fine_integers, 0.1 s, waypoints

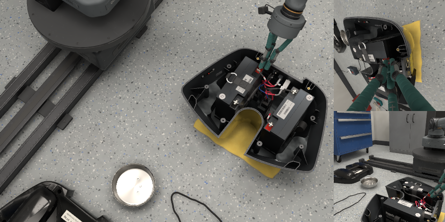R 639 138 178, 1 -53 -85, -50 73 -46, 8. Camera 842 -547 1529, -26 25 -93, 81 59 -6
63854,13810,17835,7541,-27957,8041,761

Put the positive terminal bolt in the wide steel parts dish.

63295,13259,20023,7539,-27976,8001,507
